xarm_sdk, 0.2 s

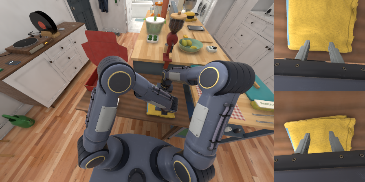R 490 -124 81, 0 0 -100, -1 -100 0, 45. L 365 -122 83, 34 -1 -94, -1 -100 0, 45. Base. Camera 46 10 688, 60 9 -80, 15 -99 0
right.set_servo_cartesian([489.8, -123.5, 80.8, 179.8, 0.1, -0.4])
right.set_gripper_position(348)
left.set_servo_cartesian([364.8, -121.8, 82.6, 179.8, -20.0, -0.8])
left.set_gripper_position(350)
base.move(0.0, 0.0, 0.0)

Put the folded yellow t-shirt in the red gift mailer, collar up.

right.set_servo_cartesian([490.3, -101.7, 79.0, 179.4, 0.0, -0.4])
left.set_servo_cartesian([364.3, -100.2, 80.0, 179.2, -20.1, -0.1])
base.move(0.1, -0.2, 0.0)
